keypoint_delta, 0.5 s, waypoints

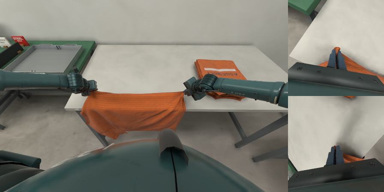R 246 519 465, -10 85 52, 54 49 -68, 4. L -309 506 470, -13 82 55, 97 -1 24, 5. Base. Head 10 50. Camera 1379, 0 77 64, 100 0 0

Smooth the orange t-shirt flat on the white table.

R511509565501487517496485526 L503505569517490513507490516 B500500500
